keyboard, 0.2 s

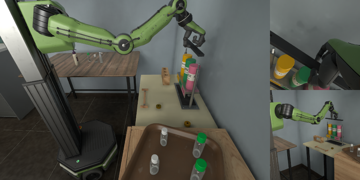R 289 219 705, 0 100 0, 100 0 -7, 11, tips 19 29 107, 19 64 108, 6 45 62, -10 43 56. Base. Camera 1292, -3 55 84, 100 6 0

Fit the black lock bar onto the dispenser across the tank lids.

> f10 s4 x11
